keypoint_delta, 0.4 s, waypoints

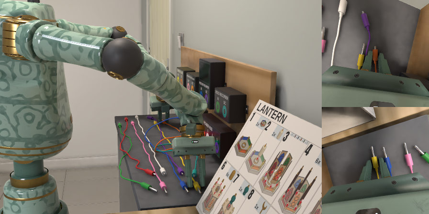R 93 427 998, 5 91 -42, -99 0 -12, 23. L 10 425 1671, -1 90 43, 98 -8 18, 18. Base. Camera 442, 0 21 98, 100 0 0

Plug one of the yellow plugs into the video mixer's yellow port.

R500502500496499500505499501 L500497500484502497519499504 B500500500
